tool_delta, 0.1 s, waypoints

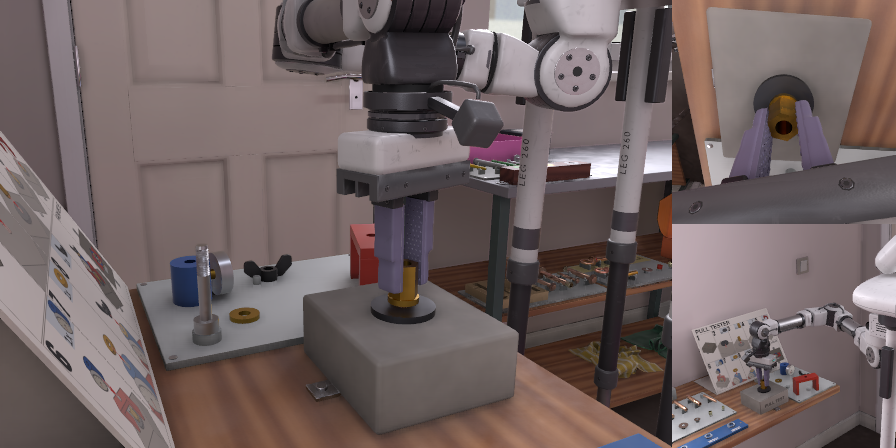R 57 168 480, 0 100 0, -75 0 -66, 21. Camera 256, 0 25 97, 100 0 0

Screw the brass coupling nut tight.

R501501500501499557492
